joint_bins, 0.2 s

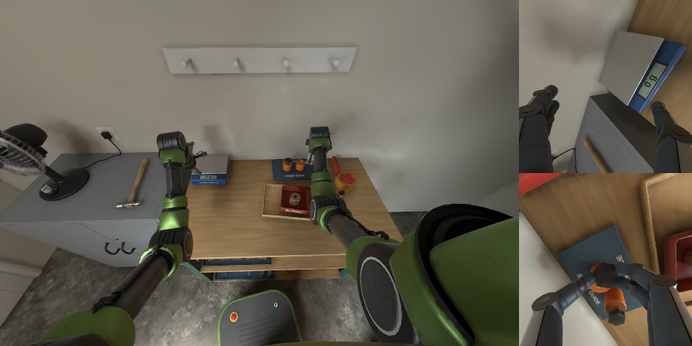R joints 18 38 68 -9 -67 -165, 715 -445 121, 0 0 -100, -85 53 0, 26, tips 0 -22 144, 12 22 146, -12 22 146. L joints -4 36 86 6 -112 9, 762 158 217, 74 -6 -67, -67 -10 -74, 126, tips 0 75 145, 12 -74 147, -12 -74 147. Torso joints 637. Base. Camera 111 -18 818, 63 -14 -77, -22 -98 0

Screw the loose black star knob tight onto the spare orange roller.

124 135 114 132 136 122 23 128 129 127 128 127 128 128 128 128 128 128 128 128 128 128 255 128 128 128 128 128 128 128 128 128 128 128 128 128
